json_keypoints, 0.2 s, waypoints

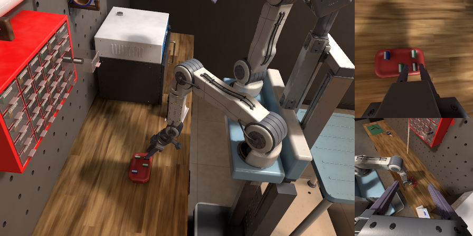R 508 -261 776, 42 54 -73, 79 -61 -1, 80. L 673 -67 75, 46 -11 -88, 0 -99 13, 29. Camera 581 851 1129, -2 -75 -66, -99 -6 10
{"right": {"points": [458.0, -326.0, 864.2, 468.4, -230.4, 776.7, 547.3, -291.7, 776.1]}, "left": {"points": [618.0, -54.1, 180.6, 672.7, -91.5, 77.6, 672.6, -43.3, 71.6]}}

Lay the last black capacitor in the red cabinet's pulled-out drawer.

{"right": {"points": [458.0, -325.9, 864.3, 468.3, -230.3, 776.8, 547.3, -291.6, 776.3]}, "left": {"points": [623.6, -58.5, 156.3, 678.2, -96.0, 53.4, 678.2, -47.9, 47.3]}}
